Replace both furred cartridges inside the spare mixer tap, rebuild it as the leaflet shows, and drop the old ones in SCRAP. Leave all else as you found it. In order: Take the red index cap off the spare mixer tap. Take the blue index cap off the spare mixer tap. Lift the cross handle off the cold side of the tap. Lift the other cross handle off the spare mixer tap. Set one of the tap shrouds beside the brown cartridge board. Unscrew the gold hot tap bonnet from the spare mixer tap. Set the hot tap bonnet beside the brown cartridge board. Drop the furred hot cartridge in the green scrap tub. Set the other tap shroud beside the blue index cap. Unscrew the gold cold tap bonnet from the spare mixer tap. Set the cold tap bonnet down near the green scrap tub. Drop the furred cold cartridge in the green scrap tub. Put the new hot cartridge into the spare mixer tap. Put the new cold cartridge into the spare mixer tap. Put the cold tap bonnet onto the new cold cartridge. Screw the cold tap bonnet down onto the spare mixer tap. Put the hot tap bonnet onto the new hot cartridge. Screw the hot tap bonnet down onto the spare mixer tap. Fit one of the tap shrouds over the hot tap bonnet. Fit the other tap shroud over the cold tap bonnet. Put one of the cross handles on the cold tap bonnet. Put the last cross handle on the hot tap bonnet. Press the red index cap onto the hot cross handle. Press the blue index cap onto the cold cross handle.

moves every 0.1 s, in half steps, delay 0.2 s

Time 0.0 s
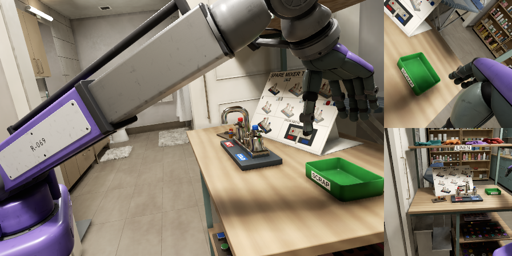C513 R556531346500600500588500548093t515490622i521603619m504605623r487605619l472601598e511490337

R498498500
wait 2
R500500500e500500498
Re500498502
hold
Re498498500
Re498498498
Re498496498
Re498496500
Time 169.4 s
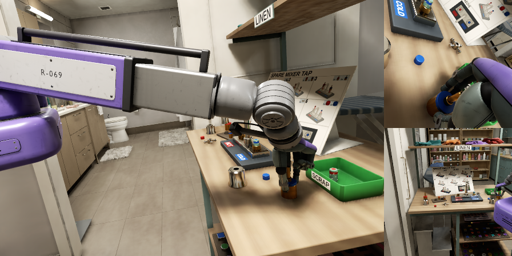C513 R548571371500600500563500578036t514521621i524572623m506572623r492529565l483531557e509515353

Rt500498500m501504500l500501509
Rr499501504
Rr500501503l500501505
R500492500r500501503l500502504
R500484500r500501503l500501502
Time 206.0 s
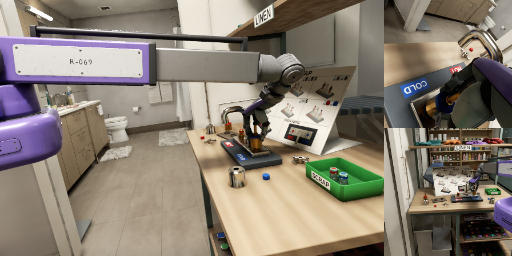C513 R545559429500600501453499588027t516524622i524566623m507566623r492528566l484531557e534505401

R500496500502624498500
R500496498500622498500
R500496498500622498500
R500496498500622498500
R498496498500616498500
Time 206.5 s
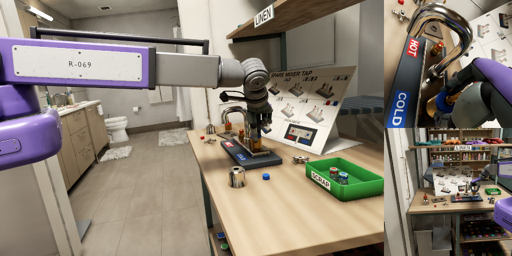C513 R545559429501600500551499586027t515524622i524566623m507566623r492528566l484531557e507505400

R498498498498610498500
R498498498498606498500
R498496498498606498500
R498496498498608498500
R500496498496614499500t504521493i498488497r499501498
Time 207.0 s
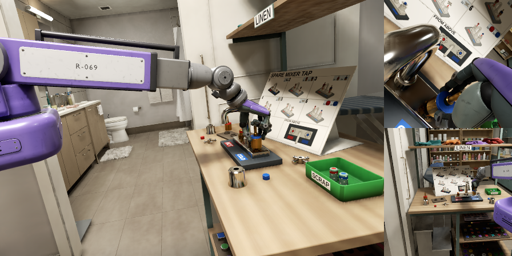C513 R545559429501600500600499508027t514525622i524566623m507567623r492528566l484531557e494504417

R500496498496620501500
R497496496496624501500
R497496496498624500500
R498496498498624502500
R498496498498622502500
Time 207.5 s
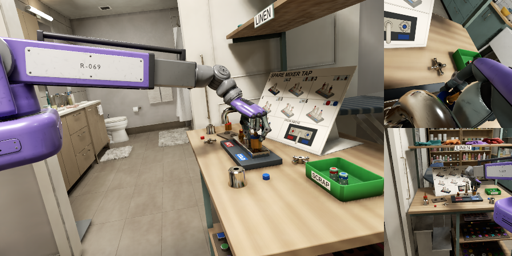C513 R545559429501600500563499422027t516525622i524567623m507567623r492529565l483531557e504505438

R498496498499624504500
R498496500499622504500t501512497i499493499m500494498l500501500
R498498500499622504500t500501500i500499500m500499500r500500499l500501500
R498500498500602502500t500499500i500501500m500501500r500500501l500499500
R498500498500558502500r500500501l500499500
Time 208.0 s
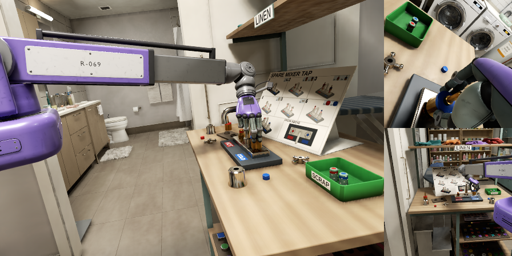C513 R545560429500600500475500403027t516525622i524567623m507567623r492529565l483531557e526505445

R498498498500520502500t500499500i500501500m500501500
Rr500500499
Rt501496500i500504500m500504500
Rt500493499i499508499m500509499r500500503l501499505
Rt500493499i499508499m500509499l500501508
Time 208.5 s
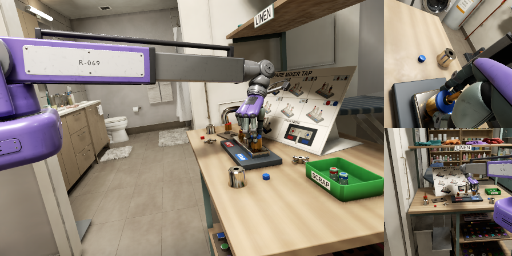C513 R545560429499600500435499424032t515522622i525569623m507569623r492529566l483530557e537506442

Rt499497500r499502509l500501506
R498496498500490500500i500502500l499502509
R498496500500452502500r499502506
R498496500500412502500t500501500r500501503l500501506
R498498500498388500500r500501502l500501502
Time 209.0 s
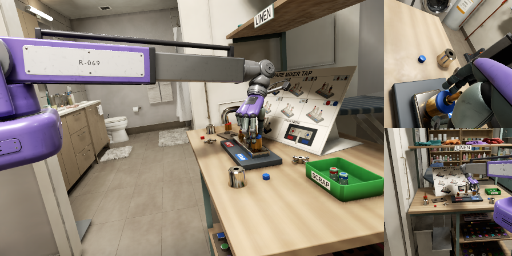C513 R545560429499600500436499423047t515516622i524578622m507578623r491530574l482531564e537506442

R498498498498380498500l500501502
R498498498500378498500
R498496498500380500500
R498496498500380498500
R498498498500380498500
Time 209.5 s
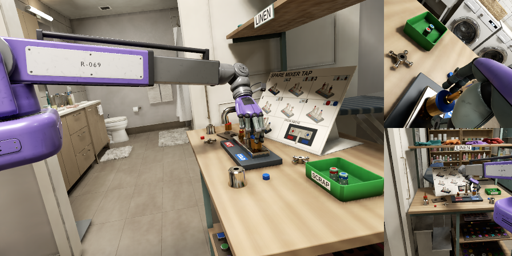C513 R545560429499600499517499401046t515517622i524578623m507579623r491532578l482532570e515505444

R498498498502378498500
R498498498502380498500
R498498498502384498500
R497498496502388498500
R499496496502392498500
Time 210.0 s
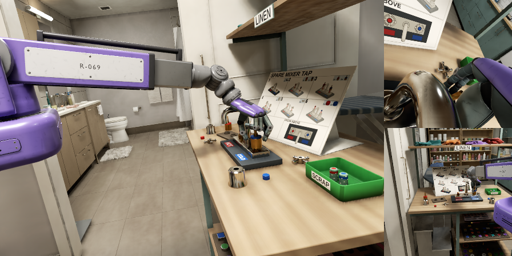C513 R545559429500600498592500461046t515517622i524578623m507579623r491532578l482532570e495505427

R501496496502396498500
R502498498504394499500
R502498498504390499500
R502498498504384499500
R502496498502382500500
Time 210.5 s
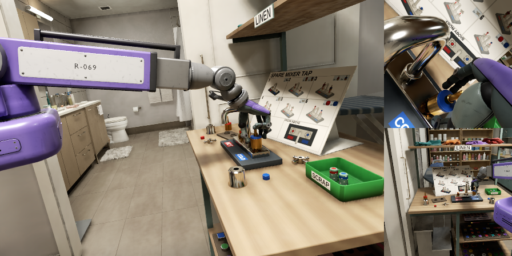C513 R544560429501600499582500557046t515517622i524578623m507579623r491532578l482532570e501505403

R502498500502382502500
R500498500502382502500
R500498500502380502500t500503500i500497500m500497500
R500496498502378502500t500504500i500495500m500496500
R502496498501378504500t500504500m500496500
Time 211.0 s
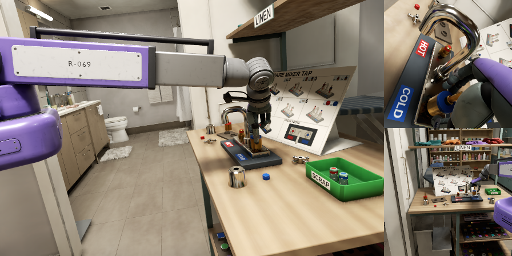C513 R545560429502600500499500600046t515517622i524578623m507579623r491532578l482532570e526505398

R502498500501380504500t500504500i500497500m500496500
R500498500498380502500t500504500i500496500m500496500
R500498500498380502500t500504500m500496500
R500498500498404502500t500504500i500497500m500496500
R500498502500446502500t500505500i500497500m500496500
